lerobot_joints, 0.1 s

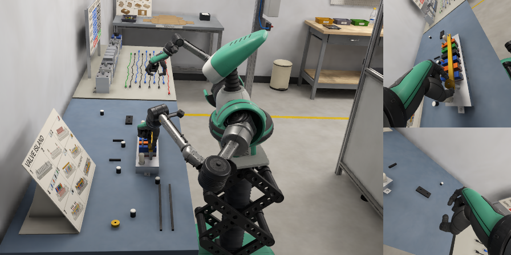R joints 116 105 -72 123 94 -86 19, 379 -419 224, 0 2 -100, 100 0 0, 16, tips 17 25 106, 17 68 108, 7 44 74, -10 40 66, -21 39 59. L joints 70 64 -48 127 97 -73 -12, 402 120 109, 1 -1 -100, -33 94 -1, 16, tips 16 -26 124, 15 -69 124, 7 -45 70, -10 -42 62, -21 -41 56. Torso joints 213. Base. Camera 421 1564 897, -11 -89 -44, -99 9 7
{"right_j1.pos": 116.4, "right_j2.pos": 105.3, "right_j3.pos": -72.1, "right_j4.pos": 122.8, "right_j5.pos": 94.2, "right_j6.pos": -85.7, "right_j7.pos": 18.8, "right_grip.pos": 16, "right_thumb_x.pos": 17.2, "right_thumb_y.pos": 25.2, "right_thumb_z.pos": 106.3, "right_index_x.pos": 17.4, "right_index_y.pos": 68.2, "right_index_z.pos": 107.9, "right_middle_x.pos": 6.6, "right_middle_y.pos": 43.7, "right_middle_z.pos": 73.6, "right_ring_x.pos": -9.7, "right_ring_y.pos": 40.0, "right_ring_z.pos": 66.2, "right_little_x.pos": -21.5, "right_little_y.pos": 39.4, "right_little_z.pos": 59.3, "left_j1.pos": 70.3, "left_j2.pos": 63.9, "left_j3.pos": -48.3, "left_j4.pos": 127.4, "left_j5.pos": 96.6, "left_j6.pos": -72.7, "left_j7.pos": -11.8, "left_grip.pos": 16, "left_thumb_x.pos": 15.7, "left_thumb_y.pos": -26.3, "left_thumb_z.pos": 124.3, "left_index_x.pos": 15.2, "left_index_y.pos": -69.0, "left_index_z.pos": 124.5, "left_middle_x.pos": 6.7, "left_middle_y.pos": -44.7, "left_middle_z.pos": 69.9, "left_ring_x.pos": -9.8, "left_ring_y.pos": -42.0, "left_ring_z.pos": 61.5, "left_little_x.pos": -21.5, "left_little_y.pos": -40.7, "left_little_z.pos": 56.3, "t1.pos": 213.0, "forward.pos": 0.0, "left.pos": 0.0, "turn_left.pos": 0.0}

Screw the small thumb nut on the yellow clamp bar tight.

{"right_j1.pos": 116.4, "right_j2.pos": 105.3, "right_j3.pos": -72.1, "right_j4.pos": 122.8, "right_j5.pos": 94.2, "right_j6.pos": -85.7, "right_j7.pos": 18.7, "right_grip.pos": 17, "right_thumb_x.pos": 17.2, "right_thumb_y.pos": 25.2, "right_thumb_z.pos": 106.2, "right_index_x.pos": 17.3, "right_index_y.pos": 68.2, "right_index_z.pos": 107.8, "right_middle_x.pos": 6.6, "right_middle_y.pos": 43.7, "right_middle_z.pos": 73.3, "right_ring_x.pos": -9.8, "right_ring_y.pos": 39.9, "right_ring_z.pos": 65.5, "right_little_x.pos": -21.0, "right_little_y.pos": 39.5, "right_little_z.pos": 59.4, "left_j1.pos": 70.3, "left_j2.pos": 63.9, "left_j3.pos": -48.3, "left_j4.pos": 127.4, "left_j5.pos": 96.6, "left_j6.pos": -72.8, "left_j7.pos": -11.8, "left_grip.pos": 0, "left_thumb_x.pos": 17.0, "left_thumb_y.pos": -44.0, "left_thumb_z.pos": 119.8, "left_index_x.pos": 16.9, "left_index_y.pos": -52.2, "left_index_z.pos": 121.0, "left_middle_x.pos": 6.7, "left_middle_y.pos": -44.7, "left_middle_z.pos": 70.0, "left_ring_x.pos": -9.8, "left_ring_y.pos": -41.9, "left_ring_z.pos": 61.5, "left_little_x.pos": -21.2, "left_little_y.pos": -40.8, "left_little_z.pos": 56.5, "t1.pos": 213.0, "forward.pos": 0.0, "left.pos": 0.1, "turn_left.pos": 0.0}
